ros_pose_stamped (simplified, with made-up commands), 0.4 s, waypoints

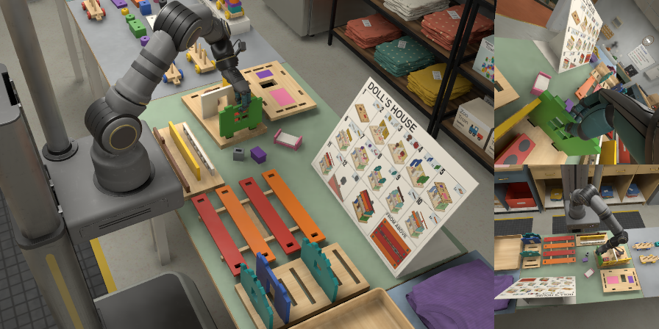R 446 139 122, -1 0 -100, 10 -100 0, 5, tips 13 30 105, 20 48 105, 5 48 105. Base. Camera -93 -981 1103, 32 64 -70, 90 -45 0
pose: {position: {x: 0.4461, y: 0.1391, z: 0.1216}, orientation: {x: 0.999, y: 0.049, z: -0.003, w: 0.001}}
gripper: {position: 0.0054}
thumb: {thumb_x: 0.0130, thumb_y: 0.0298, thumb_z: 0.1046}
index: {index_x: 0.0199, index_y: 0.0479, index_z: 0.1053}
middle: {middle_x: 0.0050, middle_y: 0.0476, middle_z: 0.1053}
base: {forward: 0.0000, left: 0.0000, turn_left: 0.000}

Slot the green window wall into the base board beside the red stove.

pose: {position: {x: 0.4461, y: 0.1399, z: 0.1172}, orientation: {x: 0.999, y: 0.049, z: -0.003, w: 0.001}}
gripper: {position: 0.0000}
thumb: {thumb_x: 0.0139, thumb_y: 0.0368, thumb_z: 0.1028}
index: {index_x: 0.0193, index_y: 0.0446, index_z: 0.1043}
middle: {middle_x: 0.0047, middle_y: 0.0448, middle_z: 0.1044}
base: {forward: -0.0001, left: 0.0000, turn_left: 0.000}
